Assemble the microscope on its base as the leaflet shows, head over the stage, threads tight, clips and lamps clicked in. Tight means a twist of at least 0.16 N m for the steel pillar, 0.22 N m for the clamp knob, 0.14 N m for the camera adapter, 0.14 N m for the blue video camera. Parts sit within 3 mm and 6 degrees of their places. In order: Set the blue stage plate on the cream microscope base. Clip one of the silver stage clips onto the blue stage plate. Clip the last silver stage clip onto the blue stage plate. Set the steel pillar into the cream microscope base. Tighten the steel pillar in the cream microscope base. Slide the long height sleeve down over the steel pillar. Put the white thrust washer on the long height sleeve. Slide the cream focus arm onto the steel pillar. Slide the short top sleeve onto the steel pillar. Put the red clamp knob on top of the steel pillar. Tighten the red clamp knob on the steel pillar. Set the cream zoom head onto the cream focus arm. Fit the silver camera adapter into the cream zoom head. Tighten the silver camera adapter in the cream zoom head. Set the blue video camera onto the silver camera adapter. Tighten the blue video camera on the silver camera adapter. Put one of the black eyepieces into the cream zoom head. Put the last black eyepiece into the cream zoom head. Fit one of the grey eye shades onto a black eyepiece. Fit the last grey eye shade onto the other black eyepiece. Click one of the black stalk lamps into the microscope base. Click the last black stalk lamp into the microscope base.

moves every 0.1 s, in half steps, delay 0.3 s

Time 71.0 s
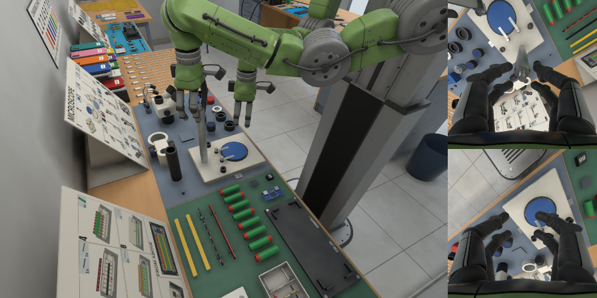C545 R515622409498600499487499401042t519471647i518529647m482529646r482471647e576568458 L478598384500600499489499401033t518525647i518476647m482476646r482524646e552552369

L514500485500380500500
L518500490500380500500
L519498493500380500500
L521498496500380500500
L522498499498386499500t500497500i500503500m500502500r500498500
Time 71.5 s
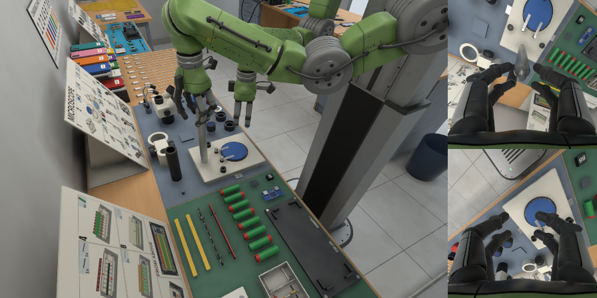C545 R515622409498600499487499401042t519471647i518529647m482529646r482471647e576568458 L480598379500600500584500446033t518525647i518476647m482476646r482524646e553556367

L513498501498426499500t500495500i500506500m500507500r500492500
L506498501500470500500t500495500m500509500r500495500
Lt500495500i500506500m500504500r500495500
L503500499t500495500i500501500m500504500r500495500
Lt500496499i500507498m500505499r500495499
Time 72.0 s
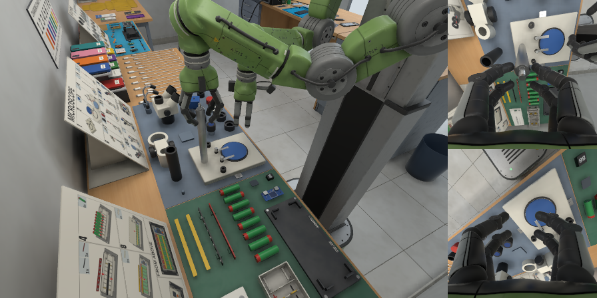C545 R516622409498600499487499401042t519471647i518529647m482529646r482471647e576568458 L484598379501600499595500530026t518521647i518479647m482480646r482520647e556559367

Lt500486494i500522491m500519492r500481492
Lt500478489i500533483m500529484r500472484
L501498498500506500500t500480490i500531484m500522488r500478488
L497498498500544500500t500480491i500530486m500516492r500484492
L489498498500588500500t500482492i500528487m500514493r500486493
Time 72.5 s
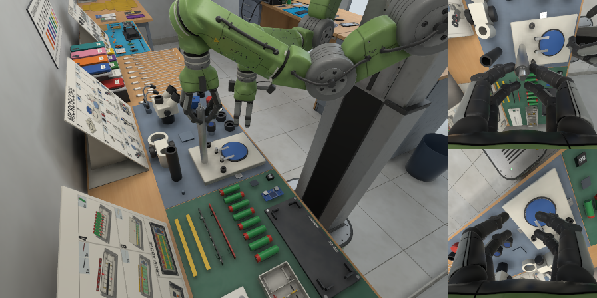C545 R515622409498600499487499401042t519471647i518529647m482529646r482471647e576568458 L484598379501600500595499531019t518517646i518482647m482494642r482507643e556559367

L486500501500614500500t500482493i500527488m500514494r500487494
L485500505502620501500t500483493m500513494
L488500509502620501500i500526489m500512494r500488494
L490502513500620500500t500484494i500524490m500511495r500489495
L493502515500620500500t500485494m500510495r500490495
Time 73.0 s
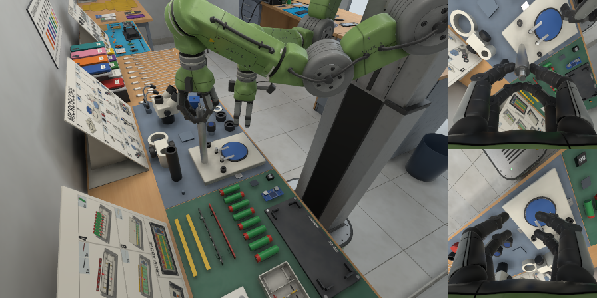C545 R515622409498600499487499401042t519471647i518529647m482529646r482471647e576568458 L481598379501600499594499467018t518517646i518482646m482495642r482506642e555557367

L497502517500618500500i500523491m500509496r500490496
L501502517500620500500t500486494i500522491r500491496
L506502518500620500500m500508496
L508502517502620501500t500486495i500521492r500492496
L512500514502620501500
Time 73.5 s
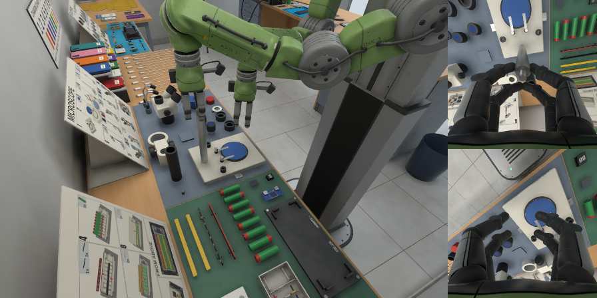C545 R515622409498600499487499401042t519471647i518529647m482529646r482471647e576568458 L478598383500600500513499401019t518517646i518482646m482495643r482506643e552553368

L516502512500618500500t500487495
L520502510500620500500i500520492m500507497r500493497
L522502506500620500500
L522502502500620500500i500519493m500506497
L523500497501620498500
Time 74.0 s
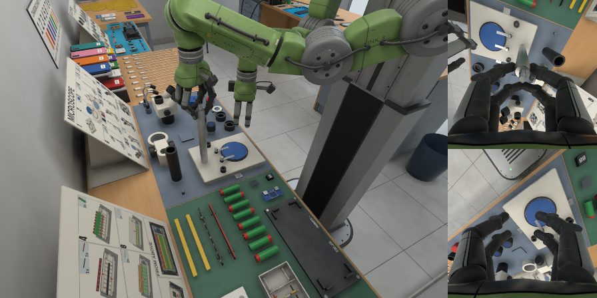C545 R515622409498600499487499401042t519471647i518529647m482529646r482471647e576568458 L480598387500600500418500443019t518517646i518482647m482495643r482506643e553552370

L522500495501618498500t500488495r500494497
L520502491500618500500
L518500485500620500500
L515500483500620500500t500487495r500493497
L511500481500620500500
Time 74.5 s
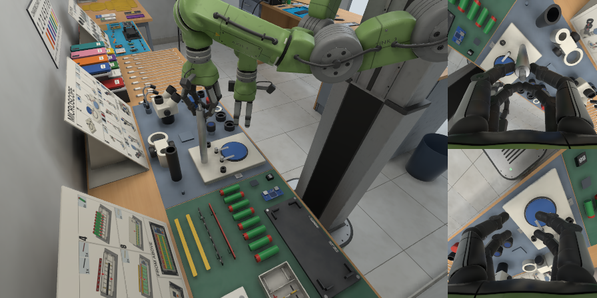C545 R515622409499600499487499401042t519471647i518529647m482529646r482471647e576568458 L485598388500600500412500547019t518517646i518482647m482495643r482507643e558550370

L507500481500620500500t500486495i500520492m500508496r500492496
L503500480501620498500t500489496i500516494m500506497r500493497
L498500480501620498500t500496499i500506498m500502499r500498499
L496500484500614500500t500501500i500499500m500499500r500501500
L497500489500576500500t500501500i500499500m500499500
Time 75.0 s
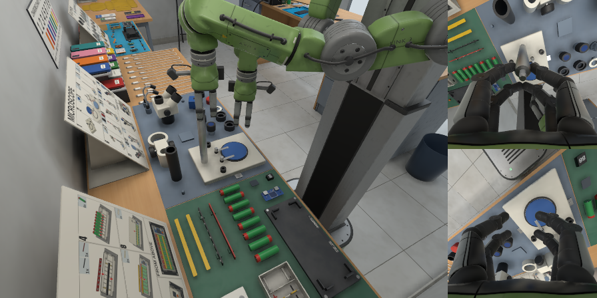C545 R515622409498600499487499401042t519471647i518529647m482529646r482471647e576568458 L487598383500600500502500600019t518518646i518482647m482495643r482507643e562548368

L500500496500530500500t500502500i500498500m500498500r500502500
Lt500502500i500498500m500498500r500502500
Lt500505500i500495500m500493501r500507501
Lt500505500m500487502r500512502
Lt500502500m500487503r500512503
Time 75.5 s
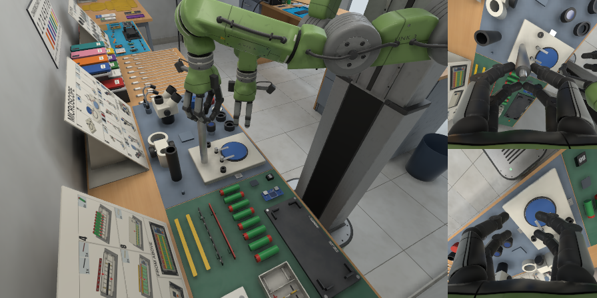C545 R515622409499600499487499401042t519471647i518529647m482529646r482471647e576568458 L486599380501600500564500577024t518520647i518480647m482493643r482509643e561544366

L503498499500492500500m500490502r500509502
L506498506500452500500
L509498512499406502500m500497501r500503501
L508498517499384502500
L505498519500380500500
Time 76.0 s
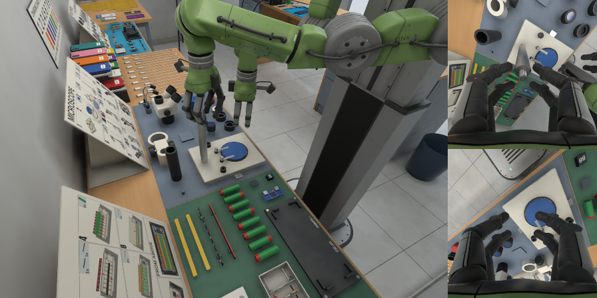C545 R515622409498600499487499401042t519471647i518529647m482529646r482471647e576568458 L487598381501600500559500581033t518524647i518476647m482478646r482522646e561544366

L500498519500380500500m500499500
L495498516500380500500
L492498514500380500500
L490498513500380500500
L488500509500380500500
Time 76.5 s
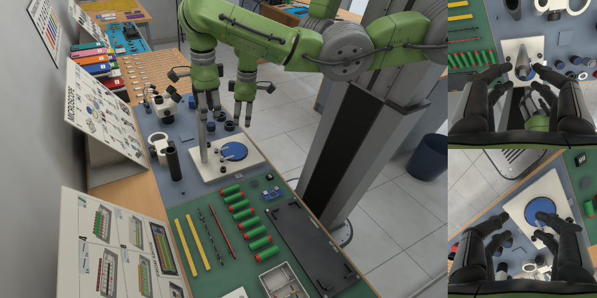C545 R515622409498600499487499401042t519471647i518529647m482529646r482471647e576568458 L487598385500600500459500591033t518524647i518475647m482476647r482524647e561548368

L485500505499380502500
L485498502499380502500
L485498498500380500500
L485498493500380500500
L486498489499380502500
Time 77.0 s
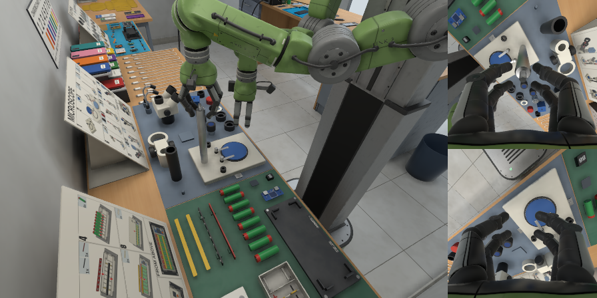C545 R515622409498600499487499401042t519471647i518529647m482529646r482471647e576568458 L483598388500600500400500504033t518524647i518475647m482475647r482524647e557551370

L489498487499380502500
L493498484500380500500
L497498482500380500500
L501500479499380502500
L504498482499380502500
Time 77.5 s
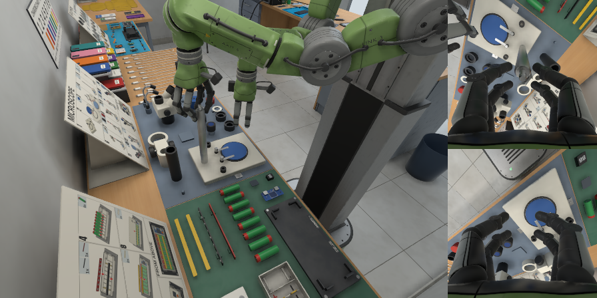C545 R515622409498600499487499401042t519471647i518529647m482529646r482471647e576568458 L479598386500600500451500413033t518524647i518475647m482475647r482524647e553552370

L509498482500380500500
L513498482500380500500
L516498486499380502500
L518500490499380502500
L519500493500380500500
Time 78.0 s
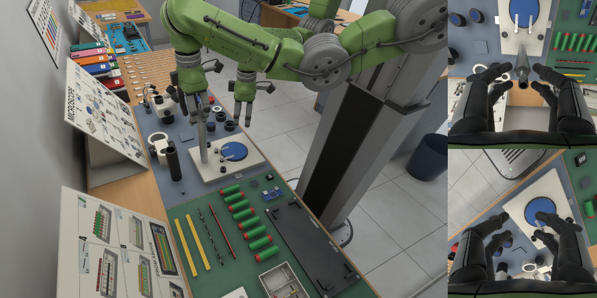C545 R515622409498600499487499401042t519471647i518529647m482529646r482471647e576568458 L479598381500600500556500417033t518524647i518475647m482475647r482524647e552554368

L521500496500380500500
L519498500500388500500t500497500i500504500m500503500r500497500
L513498501500428500500t500494500i500506500m500505500r500495500
Li500506500m500505500r500495500
Lt500494500i500506500m500505500r500494500
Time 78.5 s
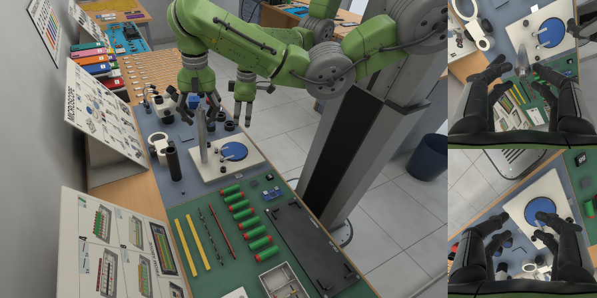C545 R515622409498600499487499401042t519471647i518529647m482529646r482471647e576568458 L483598379500600499599500512032t518524647i518476647m482475647r482524647e556558367

L503500499t500499500i500503500m500505500r500494500
Li500501499m500505500r500494500
Lm500505500r500494500
Lm500505500r500494500
Lm500505500r500494500
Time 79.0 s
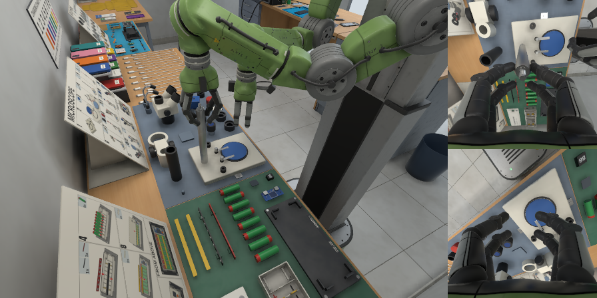C545 R515622409498600499487499401042t519471647i518529647m482529646r482471647e576568458 L484598379500600500594500533022t518519647i518481648m482483647r482516647e556559367

Li500501500m500505500r500494500
Lm500505500r500494500
Lm500505500
Lt500498499r500498499
Lt500487495i500517493m500515492r500484491
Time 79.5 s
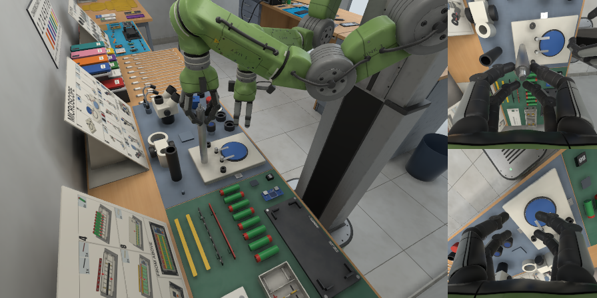C545 R515622409498600499487499401042t519471647i518529647m482529646r482471647e576568458 L484598379500600500595500533023t518519647i518480647m482490647r482507647e556559367

Lt500477490i500531485m500529482r500470481
Lt500471484i500540476m500537472r500462471
L501498498500506500500t500472485m500536474r500463472
L495498497500546500500t500472485m500536474
L488498497500590500500
L486498501502612501500
L485498505502614501500
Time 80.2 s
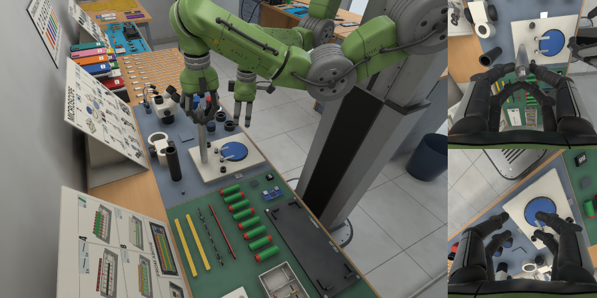C545 R515622409498600499487499401042t519471647i518529647m482529646r482471647e576568458 L484598379501600499595499531018t518516646i518482646m482494646r482503646e556559367

L486500508500614500500
L488500512500616500500
L492500514502616501500
L495500516502616501500
L499500518500614500500
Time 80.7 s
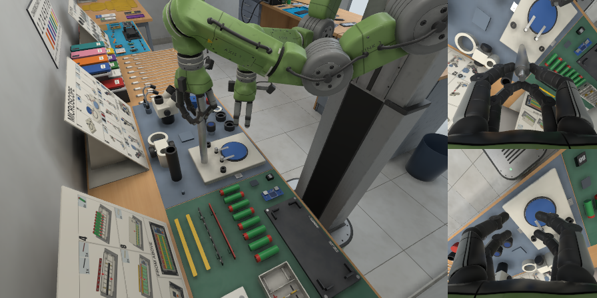C545 R515622409498600499487499401042t519471647i518529647m482529646r482471647e576568458 L480599380500600499581499441018t518516646i518482646m482494646r482503646e553556367

L503500518500614500500
L508500517500616500500
L511500516500616500500
L515500514500614500500
L519500511502614501500
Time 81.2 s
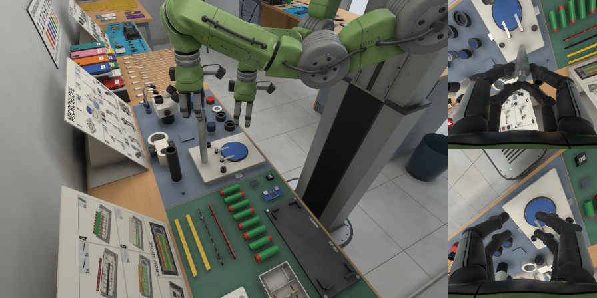C545 R515622409498600499487499401042t519471647i518529647m482529646r482471647e576568458 L478599384500600500488500401018t518516646i518482646m482494646r482503646e552553369

L519498507502614501500
L521500504501616498500
L523500500500616500500
L523500497500616500500
L521498492500614500500
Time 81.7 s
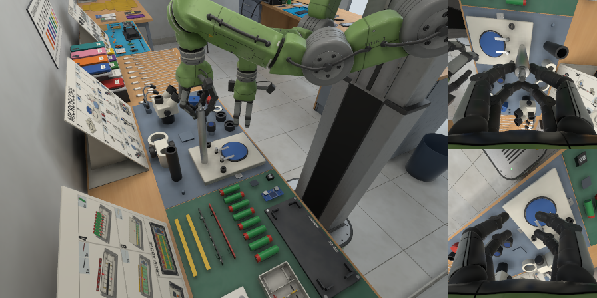C545 R515622409499600499487499401042t519471647i518529647m482529646r482471647e576568458 L481599388500600500408500462018t518516646i518482646m482494646r482503646e555552370

L519498488500614500500
L517498484500616500500
L513498482500616500500
L510498480500616500500
L507498481500610500500
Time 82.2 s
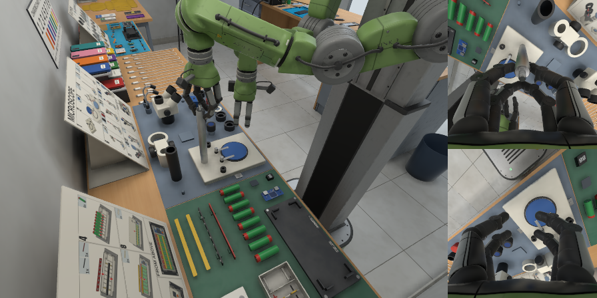C545 R515622409499600499487499401042t519471647i518529647m482529646r482471647e576568458 L486599387500600500422500562018t518516646i518482646m482494646r482503646e559551369

L503498483500590500500
L501498487500570500500
L500498488500560500500
L499498490500552500500
L500498493499532502500
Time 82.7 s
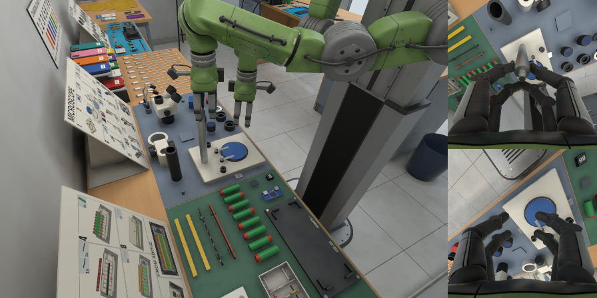C545 R515622409498600499487499401042t519471647i518529647m482529646r482471647e576568458 L487599383501600500509500600018t518516646i518482646m482494646r482503646e562548367

L500498496499512502500
L501498498
hold
Lt500479490i500531485m500528482r500471481
Lt500492497i500511496m500511495r500489495
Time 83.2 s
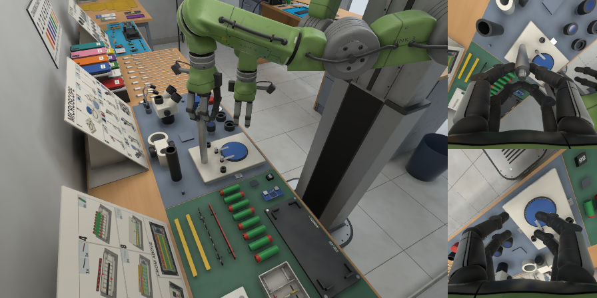C545 R515622409498600499487499401042t519471647i518529647m482529646r482471647e576568458 L487599381500600500545500589018t519516646i518482646m482494646r482503646e562546367

Lt500501500i500499500m500499500r500501500
Lt500501500r500501500
Lt500501500i500498500m500499500r500501500
Lt500501500i500498500m500499500r500501500
Lt500505500i500495500m500494500r500506500
Lt500509500i500492500m500485500r500515500
Li500495500r500517500
Lt500502500i500498500m500490500
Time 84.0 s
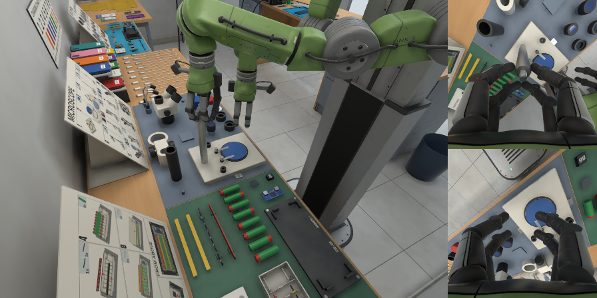C545 R515622409498600499487499401042t519471647i518529647m482529646r482471647e576568458 L487599381500600500544500590025t519520647i518479646m482491646r482507647e562546367

L504498500500494500500t500497500i500502500
Re500502500 L506498506500462500500e501496503
L505498510500426500500
L503498514500408500500
L502498515500406500500
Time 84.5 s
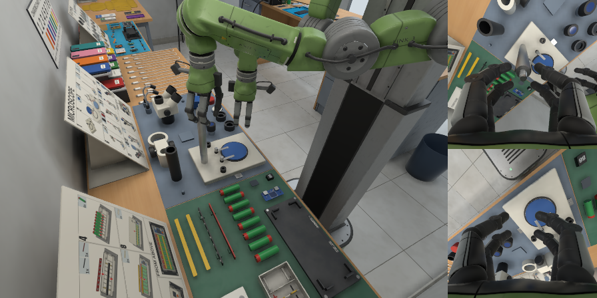C545 R515622409498600499487499401042t519471647i518529647m482529646r482471647e576568458 L487599381500600500540500592035t519526647i518475646m482476646r482524647e562546367

L501498514500406500500
L497500512500404500500
L494498513500404500500
L494498510499412502500t500497500i500502500m500502500r500497500
L497498505499444502500t500495500i500504500m500504500r500495500
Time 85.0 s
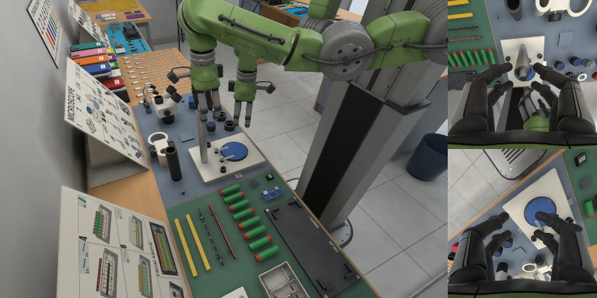C545 R515622409498600499487499401042t519471647i518529647m482529646r482471647e576568458 L487599385501600500459500591033t519525647i518476646m482476646r482524647e561548368

Lt500495500m500504500
Lt500495500i500504500m500504500r500495500
Lt500495500i500504500m500504500r500495500
Lt499500500i500504500m500504500r500495500
Li500501500m500504500r500495500
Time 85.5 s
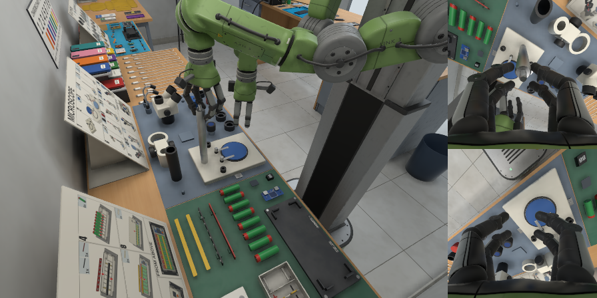C545 R515622409498600499487499401042t519471647i518529647m482529646r482471647e576568458 L485599387500600500419500559025t519520647i518479646m482479646r482520647e559550369

Lt500501499i500499500m500504500r500495500
Lm500504500r500495500
Lm500504500r500495500
Lm500504500r500495500
Lm500504500r500495500
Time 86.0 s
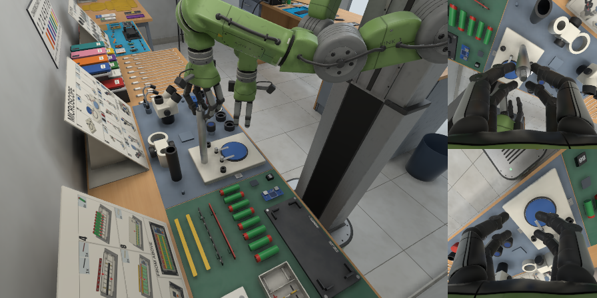C545 R515622409498600499487499401042t519471647i518529647m482529646r482471647e576568458 L486599387500600500420500560024t518521647i518481646m482485646r482513647e559550369

Lm500504500r500495500
Lm500505500
Lm500505500
Li500501500m500501500r500498499
Lt500489496i500516494m500515492r500483491
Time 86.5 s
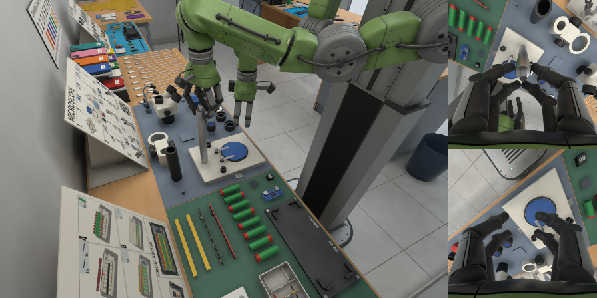C545 R515622409498600499487499401042t519471647i518529647m482529646r482471647e576568458 L486599387500600500420500560024t519521646i518480646m482491647r482506647e559550369

Lt500478490i500531485m500529481r500469480
Lt500472486i500538478m500537473r500462471
hold
L503496499500502500500
L504496498500516500500
L505498496500532500500
L508498495500540500500
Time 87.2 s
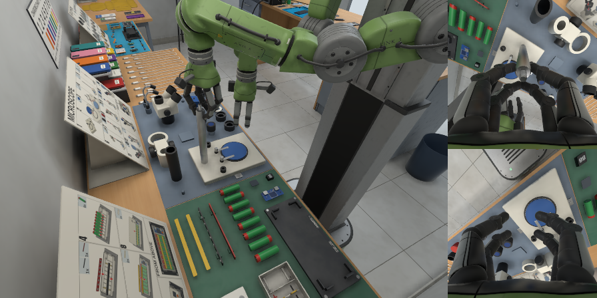C545 R515622409499600499487499401042t519471647i518529647m482529646r482471647e576568458 L486599387500600500420500560018t519518645i518484645m482494645r482503646e559550369

L509496494500542500500
L506496494500542500500
L506498494500538500500
L507498497500524500500
hold
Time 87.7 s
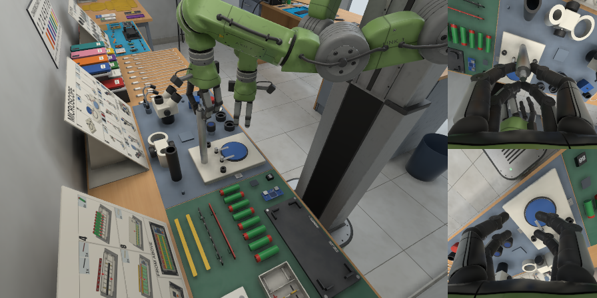C545 R515622409498600499487499401042t519471647i518529647m482529646r482471647e576568458 L486599386501600500438501579018t520518645i518484645m482494645r482503646e560549369

hold
Lt499480491i500529486m500529482r500471481
Lt499493498i500511497m500511496r500489495
Lt500501500i500499500m500499500r500501500
L504498500t500501500
Lt500501499i500499499m500499499r500501499
Lt500502499i500499499m500499499r500501499
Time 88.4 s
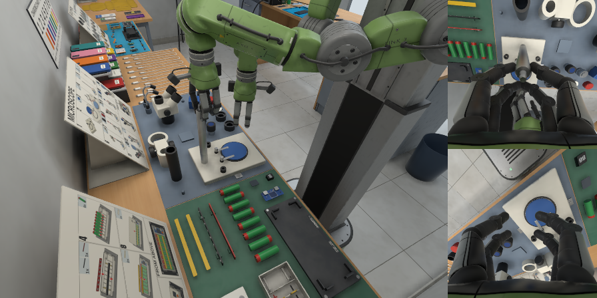C545 R515622409499600499487499401042t519471647i518529647m482529646r482471647e576568458 L487599385501600500453501588019t520518646i518483646m482493646r482504646e561548369

Lt500505500i500495500m500493500r500506500
Lt499508501i500491501m500486501r500514501
Lt499506501i500493501m500486501r500517501
Lt499502501i500498501
L503494499t499498500i500502500
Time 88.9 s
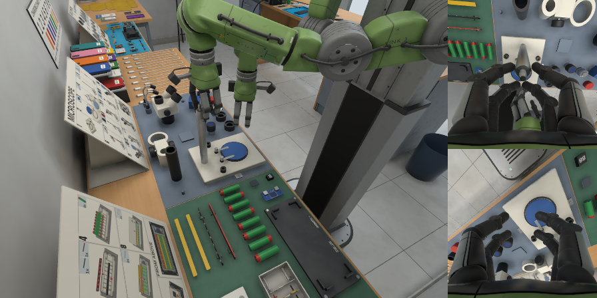C545 R515622409498600499487499401042t519471647i518529647m482529646r482471647e576568458 L487599386501600500453501588029t520523645i518478646m482488646r482509646e561548369

L503478499t499497500i500502500r500503500
L503458499t500502500i500497500m500495500r500505500
L503446499t500506500i500494500m500493500r500507500
L501442498t500505500
L491446492500502500500r500504500
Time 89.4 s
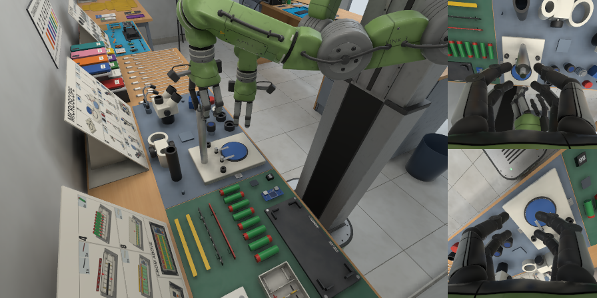C545 R515622409498600499487499401042t519471647i518529647m482529646r482471647e576568458 L487596386501600500453501588034t518525646i518475646m482476647r482524647e560548369

L478454486
L458478477500502500500
L443504467500504500500
L438538460
L442566457
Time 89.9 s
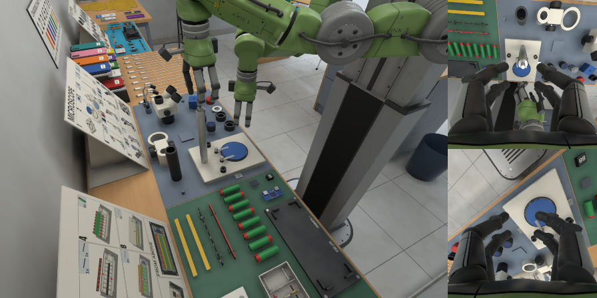C545 R516622409498600499487499401042t519471647i518529647m482529646r482471647e576568458 L483583384500600500454500589045t518531646i518469647m482469647r482531647e557540369

L451584461501502503500
L461592467
L475592475
L486588484
L495568492
